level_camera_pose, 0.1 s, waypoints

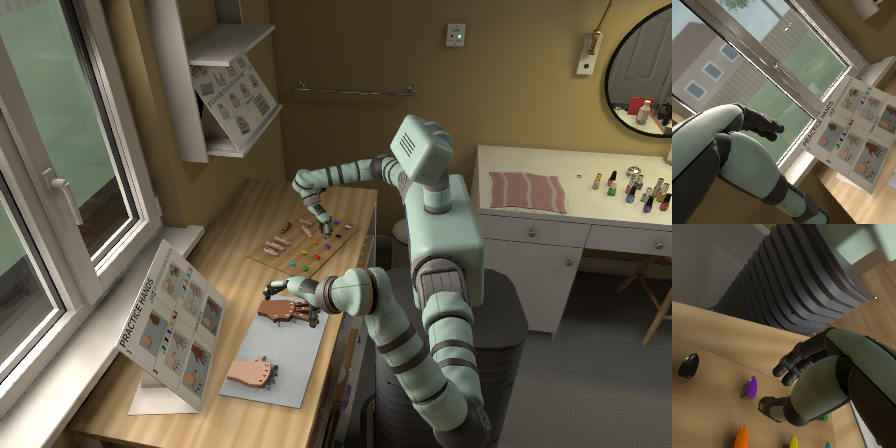R -72 1076 1467, 0 100 -1, 57 -1 -82, 23, tips 13 21 104, 18 57 105, 3 57 105. L -104 680 688, -37 91 19, 80 42 -42, 81, tips 13 10 103, 18 -89 104, 3 -90 105. Base. Camera 1930, -2 58 82, 100 3 0
R482769617500600499557499418023t500500500i500500500m500500500 L474670422463591519580542458081t500500500i500500500m500500500 B500500500

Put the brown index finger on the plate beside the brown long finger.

R480771642500600500574500433023 L474670422463591519581542458081
